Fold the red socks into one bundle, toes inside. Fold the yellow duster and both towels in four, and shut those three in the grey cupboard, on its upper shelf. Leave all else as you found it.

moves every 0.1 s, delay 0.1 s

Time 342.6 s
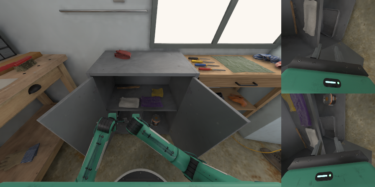C542 R493657349500577563500563423043e567652275 L454658349500578563500563422044e427660239 E500542

hold
hold
hold
hold
hold
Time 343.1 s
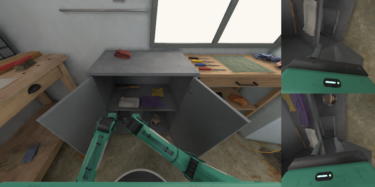C542 R493657349500577563500563423043e567652273 L454658348500578563500563422044e427660237 E500542

hold
L500498499
R500496499 L500496499
R500493499e500493500 L500493500e500494501
R500489500e500488500 L501490500e500488500
R501486500e501485499 L501486499e500485499
R501484499e500484500 L500484499e500484500
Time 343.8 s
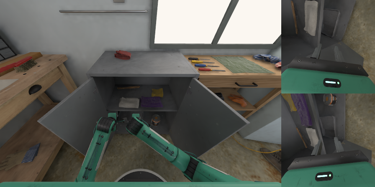C542 R493657348500577563500563423043e567652273 L454658348500578563500563422044e427660237 E500542

R500481499e500481500 L500480499e500482501
R500477499e499480501 L500477500e500480502
R500474499e499479502 L500474500e501479503
R500475500e499479502 L500475499e501479503
R500477500e499479501 L501477499e500479502
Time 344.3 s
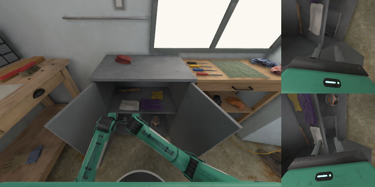C542 R493656348500577563500563423043e567652274 L454657348500578563500563422044e427660238 E500542

R501479499e500479500 L501479499e500479501
R501478499e500479500 L500478499e500479501
R500478499e500479501 L500478499e500479501
R500478499e500479501 L500478500e500479501
R500480500e500479500 L500480500e500479500
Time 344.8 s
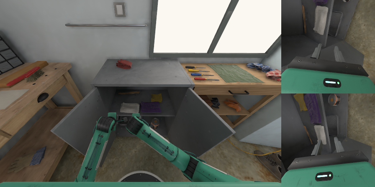C542 R493655348500577563500563423043e567652274 L454656348500578563500563422044e427660238 E500542

R500479500e500479500 L500479499e500479500
R500478499e500479500 L500478499e500479501
R501478499e500479500 L501478499e500479501
R501478499e500479500 L501478499e500479501
R500478499e500479500 L500479499e500479500
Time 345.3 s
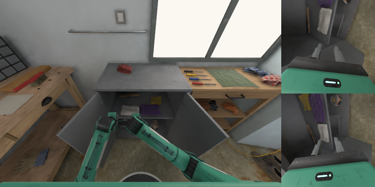C542 R493655348500577563500563423043e567652274 L454656348500578563500563422044e427660238 E500542

R500479499e500479500 L500479499e500479500
R500478500e500479501 L500478499e500479501
R501479500e500479501 L501478500e500480501
R501479499e500480500 L501479500e500480501
R500480499e500480500 L500480499e500480500
